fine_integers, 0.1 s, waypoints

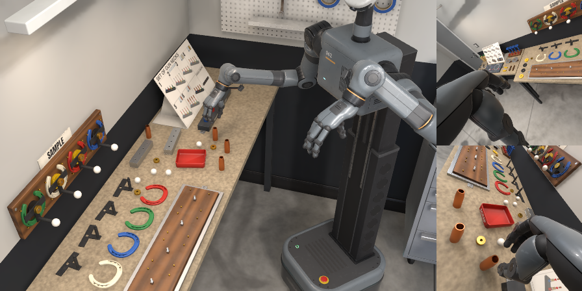R 441 -446 983, -1 0 -100, 98 21 -1, 31, tips 17 23 124, 26 70 125, 6 70 125, -13 40 67. L 472 381 1430, 0 0 -100, -100 0 0, 96, tips 17 13 122, 29 -106 123, 6 -107 125, -18 -107 121. Base. Camera 1218 1259 2318, -33 -71 -63, -90 44 -3
44136,-44566,98339,-19672,-24433,70,3063,1703,2314,12360,2564,7023,12471,560,7031,12469,-1307,3994,6707,47226,38128,143015,22205,-22214,5,9600,1690,1271,12194,2906,-10602,12347,560,-10693,12458,-1799,-10701,12100,0,0,0

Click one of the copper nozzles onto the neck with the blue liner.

44378,-44287,97429,-19915,-24209,49,3041,1709,2290,12362,2607,7023,12470,560,7036,12466,-1339,3991,6718,47204,38076,143025,22208,-22217,0,9600,1690,1271,12194,2906,-10602,12347,560,-10693,12458,-1799,-10701,12100,3,-1,7
